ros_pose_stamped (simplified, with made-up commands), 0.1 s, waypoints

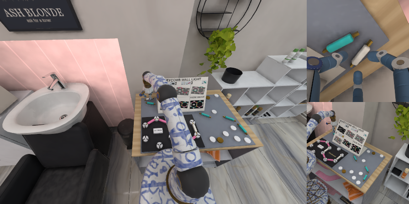R 710 143 80, 17 0 -99, 94 29 16, 41, tips 0 -28 147, 24 14 146, -24 14 146. Base. Head -4 47. Camera 19 145 748, 68 -5 -73, -7 -100 0
pose: {position: {x: 0.7099, y: 0.1427, z: 0.0802}, orientation: {x: 0.594, y: 0.800, z: 0.050, w: 0.070}}
gripper: {position: 0.0405}
thumb: {thumb_x: 0.0000, thumb_y: -0.0285, thumb_z: 0.1467}
index: {index_x: 0.0241, index_y: 0.0144, index_z: 0.1463}
middle: {middle_x: -0.0244, middle_y: 0.0143, middle_z: 0.1463}
base: {forward: 0.0000, left: 0.0000, turn_left: 0.000}
head: {pan: -0.071, tilt: 0.823}

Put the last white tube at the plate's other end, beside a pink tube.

pose: {position: {x: 0.7325, y: 0.1430, z: 0.0739}, orientation: {x: 0.588, y: 0.804, z: 0.051, w: 0.072}}
gripper: {position: 0.0409}
thumb: {thumb_x: 0.0000, thumb_y: -0.0279, thumb_z: 0.1460}
index: {index_x: 0.0231, index_y: 0.0142, index_z: 0.1456}
middle: {middle_x: -0.0247, middle_y: 0.0139, middle_z: 0.1458}
base: {forward: 0.0000, left: 0.0001, turn_left: 0.000}
head: {pan: -0.073, tilt: 0.823}
